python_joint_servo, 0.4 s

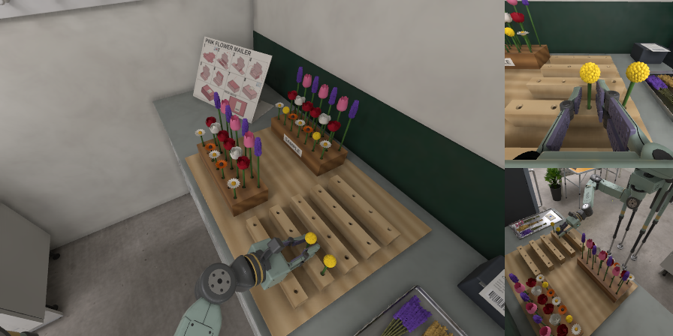R joints 70 99 -91 116 -150 46 78, 887 -88 98, 94 1 -33, 1 -100 0, 24. Torso joints 592. Base. Camera 670 -238 645, 31 60 -74, 88 -48 -2
arm.servo_j([1.224, 1.727, -1.587, 2.028, -2.614, 0.809, 1.353])
arm.gripper.move(0.024)
torso.move(0.592)
base.move(0.000, 0.000, 0.000)

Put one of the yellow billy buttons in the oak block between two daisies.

arm.gripper.move(0.006)
